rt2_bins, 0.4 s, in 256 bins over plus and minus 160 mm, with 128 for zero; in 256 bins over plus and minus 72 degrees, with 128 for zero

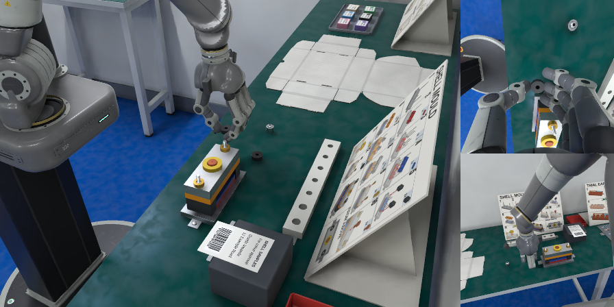R 427 222 79, 7 1 -100, 99 9 7, 23, tips 0 -24 176, 30 18 177, 0 23 178, -30 18 177. Camera 870 -525 670, -40 68 -61, 88 47 -5

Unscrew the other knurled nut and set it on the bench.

0 128 128 89 128 128 126 240 128 127 128 128 127 128 128 129 129 128 127 128
